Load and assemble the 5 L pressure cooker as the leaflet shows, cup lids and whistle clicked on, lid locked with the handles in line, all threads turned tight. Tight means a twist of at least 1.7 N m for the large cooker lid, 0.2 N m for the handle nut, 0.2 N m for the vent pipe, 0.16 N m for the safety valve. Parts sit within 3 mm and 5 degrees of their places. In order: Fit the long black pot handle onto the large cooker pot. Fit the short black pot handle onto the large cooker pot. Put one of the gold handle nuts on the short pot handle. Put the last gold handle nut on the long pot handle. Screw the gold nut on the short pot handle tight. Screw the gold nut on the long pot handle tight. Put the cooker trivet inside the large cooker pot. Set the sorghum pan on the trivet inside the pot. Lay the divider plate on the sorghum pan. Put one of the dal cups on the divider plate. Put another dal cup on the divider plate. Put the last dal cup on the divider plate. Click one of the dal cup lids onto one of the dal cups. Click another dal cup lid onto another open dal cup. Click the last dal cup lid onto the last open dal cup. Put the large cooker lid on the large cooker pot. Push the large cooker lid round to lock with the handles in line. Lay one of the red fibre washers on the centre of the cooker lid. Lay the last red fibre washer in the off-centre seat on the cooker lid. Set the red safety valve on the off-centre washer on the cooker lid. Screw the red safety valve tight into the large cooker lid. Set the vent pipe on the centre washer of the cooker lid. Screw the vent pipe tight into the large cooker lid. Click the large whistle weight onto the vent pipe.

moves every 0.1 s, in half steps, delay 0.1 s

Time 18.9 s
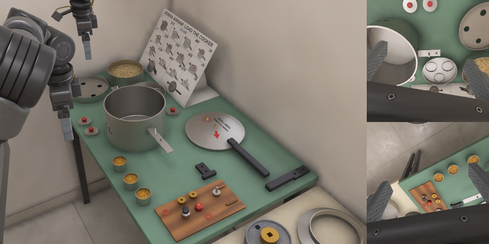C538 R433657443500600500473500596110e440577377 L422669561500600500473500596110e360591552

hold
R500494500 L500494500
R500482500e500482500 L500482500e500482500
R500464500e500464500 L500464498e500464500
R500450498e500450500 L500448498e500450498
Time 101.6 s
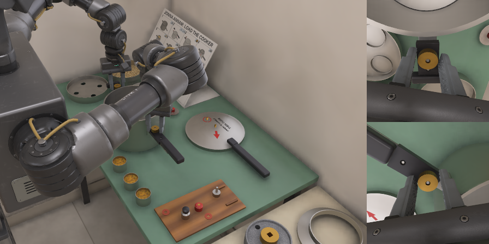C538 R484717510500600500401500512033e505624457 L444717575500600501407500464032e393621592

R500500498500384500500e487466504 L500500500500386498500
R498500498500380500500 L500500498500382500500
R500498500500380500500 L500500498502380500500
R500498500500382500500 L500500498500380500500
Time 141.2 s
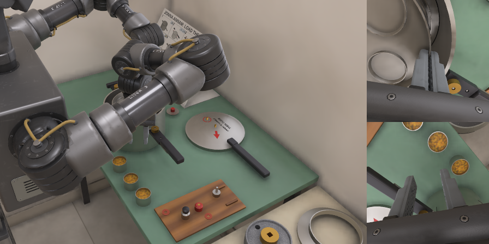C538 R473701477500600500400500502035e516608440 L481715530500600500580500440002e440617566

L500558500502496502500
L500552502
L500536500
L500522500
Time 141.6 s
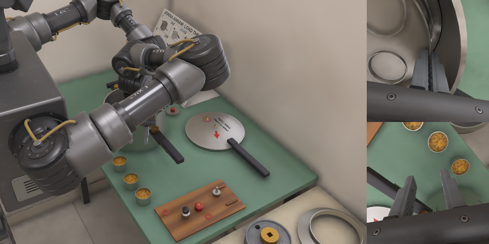C538 R473701477500600500400500502035e516608440 L481724530499600500581501442002e442624566

L500516498
L498512500
hold
hold
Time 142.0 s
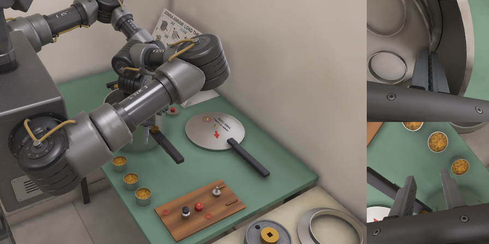C538 R473701477500600500400500502035e516608440 L481727530500600501581501442002e443627565

hold
L500498498
L500500498500500500510
hold
hold
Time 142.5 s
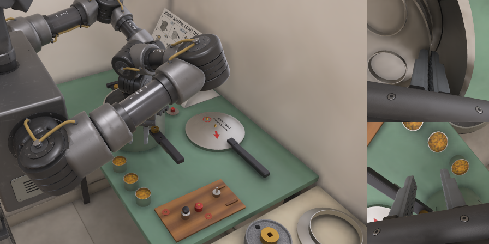C538 R473701477500600500400500502035e516608440 L481727530500600500581500442012e443627566

hold
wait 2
R508500487 L500484500
R517500471 L500466500e497470496
R535500442 L500438500
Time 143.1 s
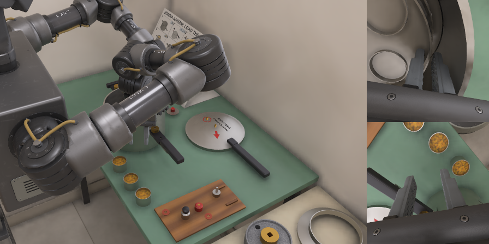C538 R474701476500600500400500502035e516608440 L481726530500600500581500442012e443626565

R549500417 L499416492
R557500403e552494398 L489404469
R555500404 L476412439
R542498426 L458434406500510502500
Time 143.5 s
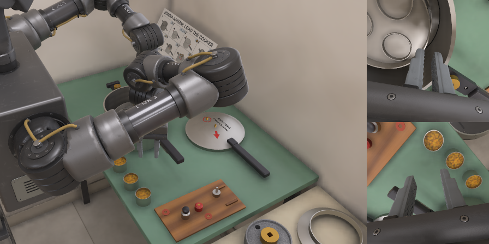C538 R483701460500600500400500502035e524608425 L480710527500600500581500442012e440615565

R528498451 L447458385500524502540e532458448
R514500477 L435490379500538500540
L430522384500550500540
L428564409498554502540
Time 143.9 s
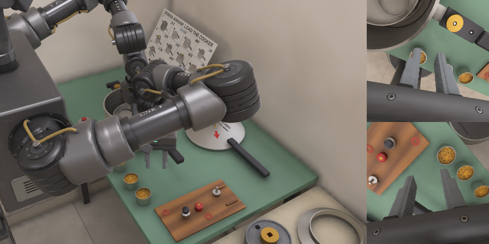C538 R488701451500600500400500502035e529608412 L467704502500600501567501425035e448608553

L434596432498556502531
L447610464498550500500
L461604486498544500500e526592488
L474578500498534500500
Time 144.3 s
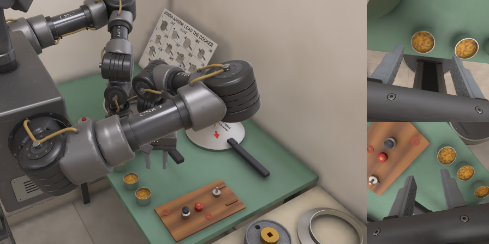C538 R488701451500600500400500502035e529608413 L456723493500600501537501407066e457625546

L485552505500522500500
L492524503500510500500
hold
hold
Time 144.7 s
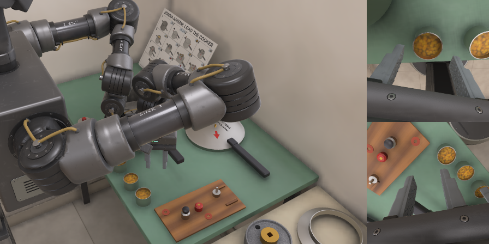C538 R488701451500600500400500502035e529608413 L454730494500600500527500404066e458631546

hold
L500512502
L500524502500500498500
L500540502
L500546500
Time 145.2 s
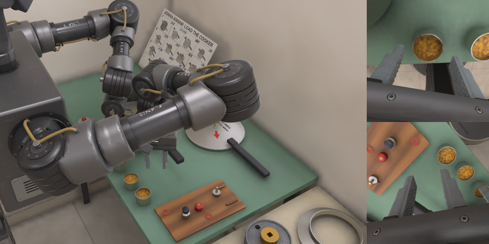C538 R488701451500600500400500502035e529608413 L454733494500600500528500404066e458633546

L500544500
L500534500
L500518500
hold
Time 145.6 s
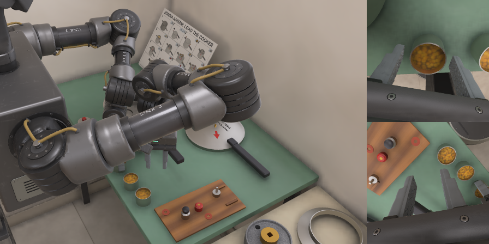C538 R488701451500600500400500502035e529608413 L454741494500600500527500404066e457641547

hold
L500500500500500500478
hold
hold
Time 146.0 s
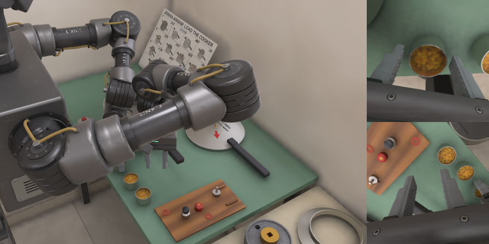C538 R488701451500600500400500502035e529608413 L454742494500600500528500404053e457642547

hold
hold
L500498500500500500493
L500498500500500500504
hold
L500500500
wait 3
L500488500
L500472500
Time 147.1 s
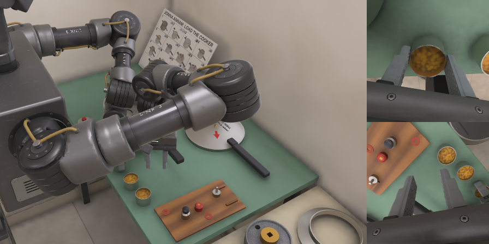C538 R488701451500600500400500502035e529608413 L454741494500600500528500404049e457641547

L500444500
L498418502e496420503
L500396510e487398506
L499384516e473384521
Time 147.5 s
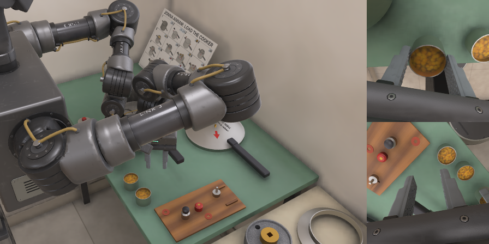C538 R488701451500600500400500502035e529608413 L454727495501600500528500404049e456627547

L498382527e457386532
L500382536e442388540
L499388553500498500500e425402549
L499396567e409414562
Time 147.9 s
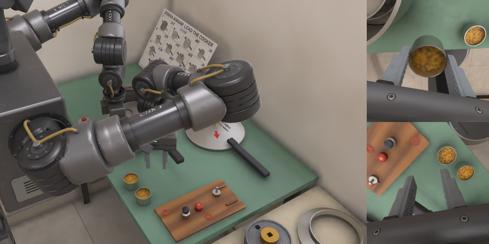C538 R488701451500600500400500502035e529608413 L454704502501600500528500404049e446606555

L498414587e398436572
L498434600e395458574
L499458614e397484574
L500482620e404506571
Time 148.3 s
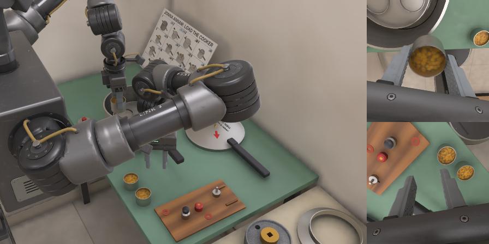C538 R488701451500600500400500502035e529608413 L454690520501600500528499404049e425597570

L500512620500498500500e417528564
L499534614e436544553
L500554595e456550542
L500566575502500500500
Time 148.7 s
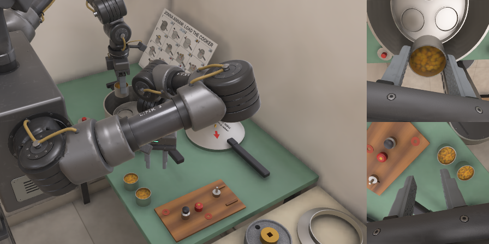C538 R488701451500600500400500502035e529608413 L454693540500600499529499404049e414601579

L499574543
L501572516
L500558500
L500540498
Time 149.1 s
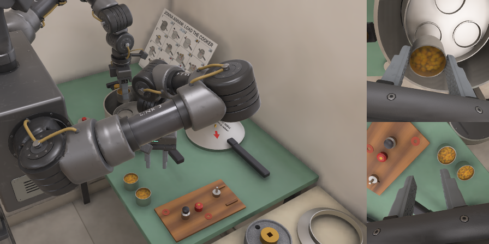C538 R488701451500600500400500502035e529608413 L454707548500600500529500404049e411612584

L500520498
hold
hold
hold
L502510500
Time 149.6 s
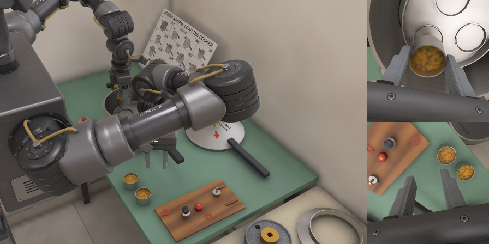C538 R488701451500600500400500502035e529608413 L454711548501600500529500404049e413616584

L502522500
L500536500
L500542500
L500538500
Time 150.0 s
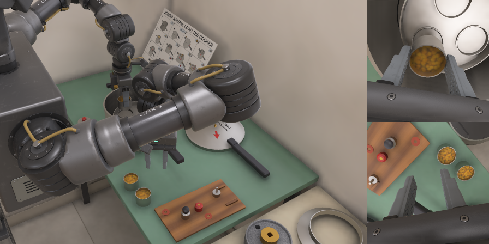C538 R488701451500600500400500502035e529608413 L454716548500600500529500404049e414620585

L500526498
L500518498
L500516498
L500510500
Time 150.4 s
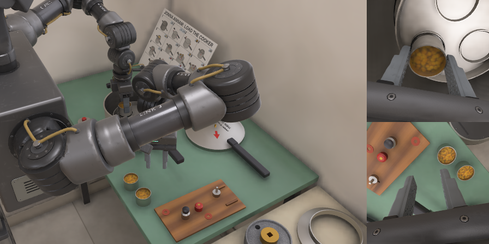C538 R488701451500600500400500502035e529608413 L454721548500600500529500404049e415623585

hold
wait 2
L500500500500500500510
hold
hold
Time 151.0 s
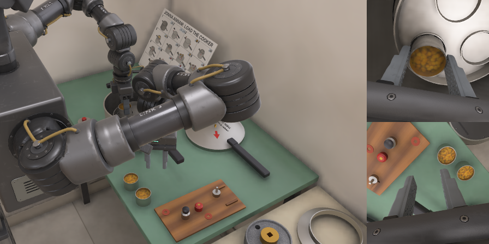C538 R488701451500600500400500502035e529608413 L454723548501600500529500404049e416624585

hold
hold
hold
R509500494 L500488500e500484498
R520500487 L500472498
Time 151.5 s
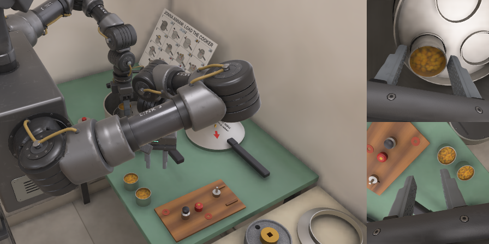C538 R488701451500600500400500502035e529608413 L454723548500600500529500404059e416624585

R542500473e511494445 L502448489500502500500
R560500460e510482423 L504432473500506502506
R571498454e510484411 L510426440500510500500
R569498454e510496413 L515430408502512500500
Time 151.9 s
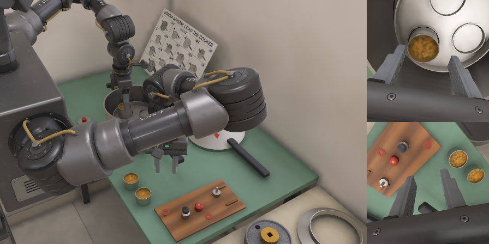C538 R499701444500600500400500502035e531606399 L455710543501600500526500403065e417614582

R555500465e508508436 L520444385500514500500
R537500476e503504459 L522458375500514502500
R516500489 L521474371498514502500
L521486371500514500500
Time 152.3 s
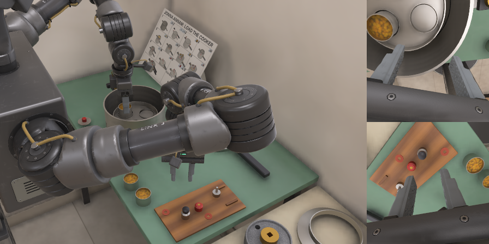C538 R507701439500600500400500502035e532607390 L459702522500600501518501402065e429607572

L521500369498514500500
R500500500 L521514367500516500500e595504387
L521532371500514500500e589520386
L521550379500514500500e581536389
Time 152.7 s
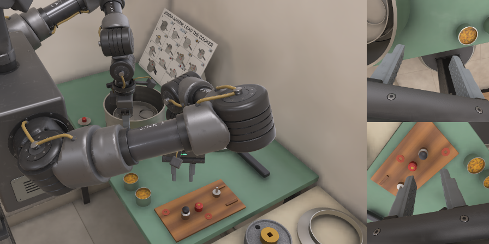C538 R507701439500600500400500502035e532607389 L463703494500600501507501400065e452606546

L517574392498514500500
L514592413498516500500
L509598442498514500500
L507592466500512498500
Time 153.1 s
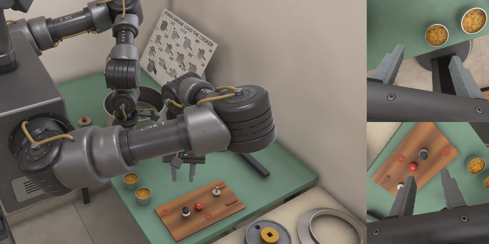C538 R507701439500600500400500502035e532607389 L466720476499600500497500400065e464621529

L502570488500508498500
L499546496
L500522500
hold
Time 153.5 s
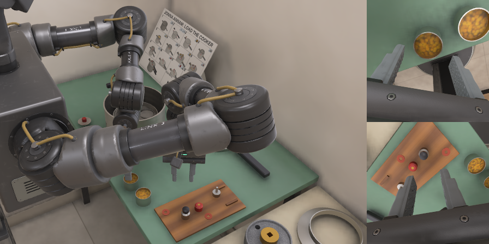C538 R507701439500600500400500502035e532607389 L466730474500600500493500400065e466629526

hold
hold
L498512500
L498524500500502500500
L498540500
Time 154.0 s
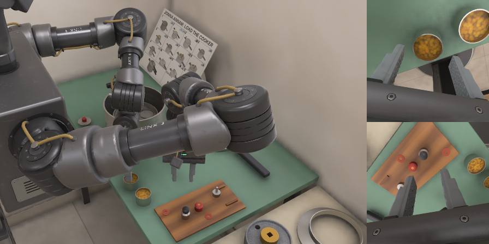C538 R507701439500600500400500502035e532607389 L466732474500600500493500400065e466631526

L500546500
L500544500e501534496
L500534500e501522496
L500518500
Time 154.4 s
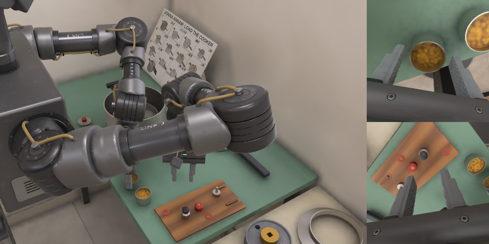C538 R507701439500600500400500502035e532607389 L466741474500600500492500400065e466639525

hold
hold
L500500500500500500478
hold
hold
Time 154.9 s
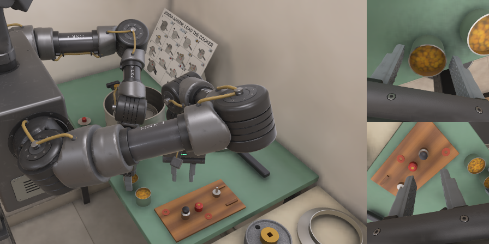C538 R507701439500600500400500502035e532607389 L466742474500600500493500400061e466639525

hold
hold
hold
L498500500500500500494
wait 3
L500486500
L500470502
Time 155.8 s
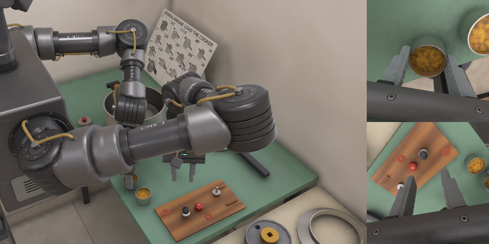C538 R507701439500600500400500502035e532607389 L466742474500600500493500400049e466639525

L501440506500498500500
L500416514
L499396531500496500500
L498388549500496500500
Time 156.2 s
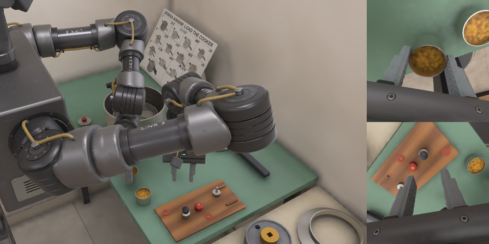C538 R507701439500600500400500502035e532607389 L466732475500600500494500400049e466631527

L497392567500494500500e453402573
L497400582e442408579
L495410594500496502500e430418589
L497420602500496502500e422434590
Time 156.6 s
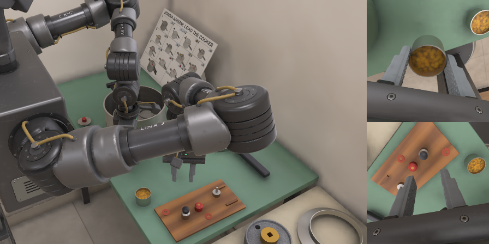C538 R507701439500600500400500502035e532607389 L466708489500600500497500400049e454609544

L496434610500494502500e416450591
L495446616500494500500e411462588
L496460622500494500500
L496480622500496500500
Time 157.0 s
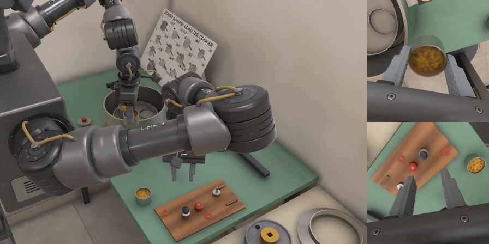C538 R507701439500600500400500502035e532607389 L465697508500600500500500400049e441602558

L497514606502496500500
L497546582502496500500
L499570545
L501574516
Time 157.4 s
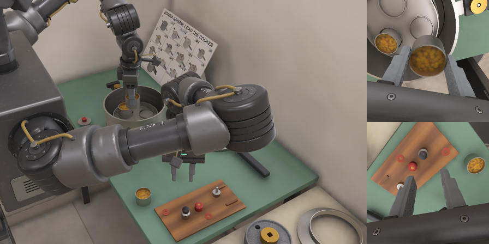C538 R507701439500600500400500502035e532607389 L464700530500600500503500400049e428607572

L500562500
L500542498e514526498
L500522500
hold
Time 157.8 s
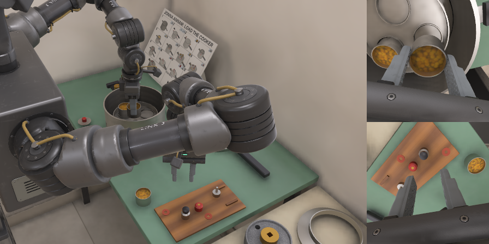C538 R507701439500600500400500502035e532607389 L465710531500600500503500400049e431613573

hold
hold
L500508498
L500520498
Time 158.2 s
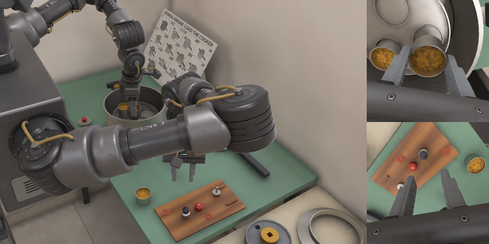C538 R507701439500600500400500502035e532607389 L465712531500600500503500400049e431614573

L500536500
L500542500
L500536500
L500526500500498500500
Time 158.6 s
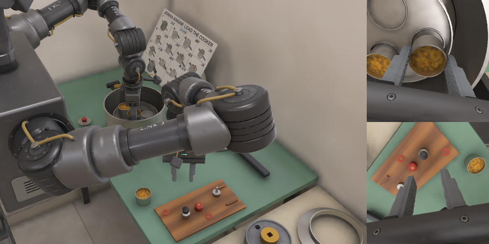C538 R507701439500600500400500502035e532607389 L465718530500600500503500400049e433618573

L500518500
L498516498
L500510500
L500504500
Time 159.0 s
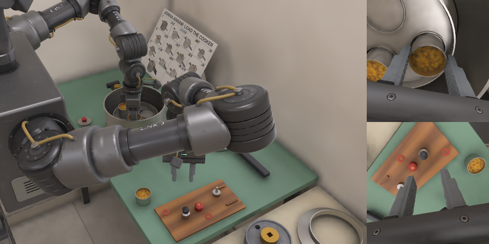C538 R507701439500600500400500502035e532607389 L465722530500600500504500400049e434622573

hold
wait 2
L500500500500500500511
hold
hold
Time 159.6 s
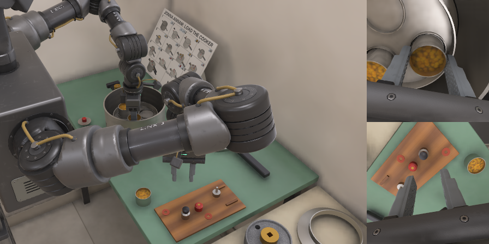C538 R507701439500600500400500502035e532607389 L465723531500600500504500400051e434623573

hold
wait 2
R505500493 L500486500
R511500482 L500470498
R524500462 L501442492
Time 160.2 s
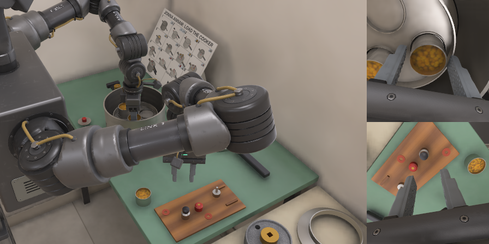C538 R508701438500600500400500502035e532607389 L465721531500600500504500400060e434622573

R533498444 L504424477500500500506
R540498433 L511416441500498500500e522432460
R538500435 L517428404e548438435
R530502448 L522452377500498502500e572456411
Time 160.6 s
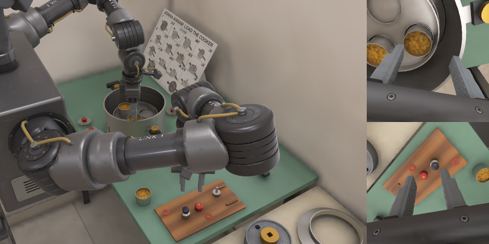C538 R514701428500600500400500502035e531609376 L466707524500600500505500400066e434612570

R521502466 L524480366500496502500
R510500486 L524508364
L524526364
L522542367498498498500
